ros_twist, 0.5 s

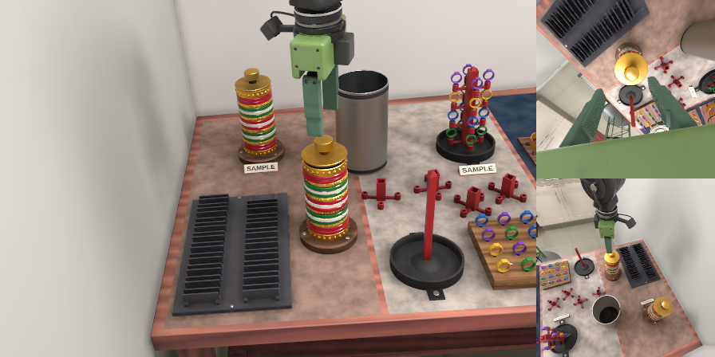R 916 -32 1091, 0 0 -100, 31 -95 0, 70. Base. Camera 464 584 1515, 56 -60 -57, -77 -63 -10

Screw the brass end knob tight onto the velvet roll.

twist: {linear: {x: -0.064, y: 0.078, z: 0.091}, angular: {x: 0.00, y: 0.00, z: 0.00}}
gripper: {position: 0.070}
cmd_vel: {linear: {x: 0.000, y: 0.000}, angular: {z: 0.000}}
